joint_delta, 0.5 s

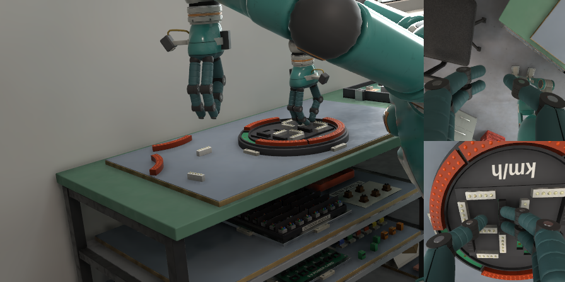R joints 116 84 -75 130 102 -89 14, 398 -221 73, -2 -5 -100, 51 86 -6, 17, tips 0 -18 145, 12 16 146, -12 16 146. L joints 150 95 -95 105 -66 106 -49, 450 345 239, 1 5 -100, 0 -100 -5, 24, tips 0 21 145, 12 -20 146, -12 -20 146. Torso joints 354. Base. Camera 85 1278 463, 35 -89 -27, -93 -34 -9

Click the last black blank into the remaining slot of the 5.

R481490487500479499504501t500500500i500500500m500500500 L500498500499500500500499t500500500i500500500m500500500 B500500500
